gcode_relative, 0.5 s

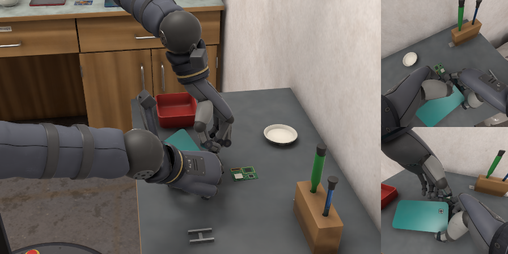R 464 -153 895, -14 53 -84, 98 22 -2, 44, tips 12 5 125, 16 82 126, 6 45 63, -10 43 56, -22 42 51. L 472 -129 939, -31 -37 -88, -91 -17 39, 0, tips 43 -64 95, 15 -69 129, 5 -53 101, -13 -58 107, -32 -62 100. Base. Camera 509 -868 1489, -6 83 -56, 100 7 -1

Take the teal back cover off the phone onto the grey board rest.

T1 G91 G1 X0.0 Y0.0 Z0.0 A0.0 B0.0 C0.0 S25.7
T1 M100 (thumb) 0.3 3.1 -0.4
T1 M100 (index) 0.3 -4.5 -0.2
T1 M100 (middle) 0.0 0.0 1.1
T1 M100 (ring) -0.2 0.3 1.2
T2 G91 G1 X0.8 Y0.0 Z-0.7
T2 M100 (thumb) -5.0 5.1 -3.8
T2 M100 (index) 0.7 4.8 -1.1
T2 M100 (middle) 0.0 -0.5 -2.2
T2 M100 (ring) 0.0 0.4 -9.1
T2 M100 (little) 1.4 -1.2 -13.3
